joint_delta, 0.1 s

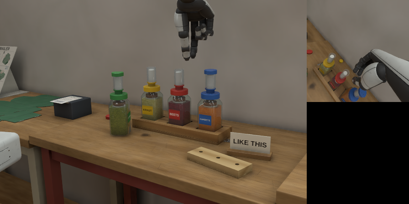R joints 56 28 76 22 67 -90, 553 -488 272, 8 0 -100, 100 -2 8, 14, tips 21 49 177, 33 84 178, 9 84 178, -14 57 94, -30 56 85. Torso joints 518. Base. Camera -568 -695 393, 93 27 -24, 27 -96 -3

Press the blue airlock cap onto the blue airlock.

R532540451499512487501t500500500i500500500m500500500r500499500l500500500 B500500500
